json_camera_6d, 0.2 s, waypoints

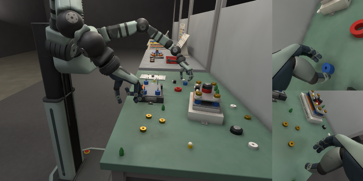R -27 29 553, 0 93 36, 97 -8 21, 38, tips 12 14 104, 20 64 105, 5 65 105, -8 34 55. L 335 -80 1155, 0 94 35, -76 -23 61, 40, tips 13 -13 105, 20 -65 106, 5 -66 105, -8 -34 55. Base. Camera 1248, 1 -93 -37
{"right": {"position": [-0.027, 0.029, 0.553], "rotation": [-0.226, -0.354, 0.907, 0.974, -0.081, 0.211], "gripper": 0.038, "thumb": [0.012, 0.014, 0.104], "index": [0.020, 0.064, 0.105], "middle": [0.005, 0.065, 0.105], "ring": [-0.008, 0.034, 0.055]}, "left": {"position": [0.335, -0.080, 1.155], "rotation": [-0.653, 0.267, -0.708, -0.757, -0.233, 0.611], "gripper": 0.040, "thumb": [0.013, -0.013, 0.105], "index": [0.020, -0.065, 0.106], "middle": [0.005, -0.066, 0.105], "ring": [-0.008, -0.034, 0.055]}, "base": [0.000, 0.000, 0.000]}

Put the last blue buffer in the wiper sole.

{"right": {"position": [-0.027, 0.029, 0.553], "rotation": [-0.233, -0.361, 0.903, 0.972, -0.086, 0.217], "gripper": 0.039, "thumb": [0.012, 0.014, 0.104], "index": [0.020, 0.064, 0.105], "middle": [0.005, 0.065, 0.105], "ring": [-0.008, 0.034, 0.055]}, "left": {"position": [0.337, -0.073, 1.160], "rotation": [-0.653, 0.267, -0.708, -0.757, -0.233, 0.610], "gripper": 0.040, "thumb": [0.013, -0.013, 0.105], "index": [0.020, -0.065, 0.106], "middle": [0.005, -0.066, 0.105], "ring": [-0.008, -0.034, 0.055]}, "base": [0.000, 0.000, 0.000]}
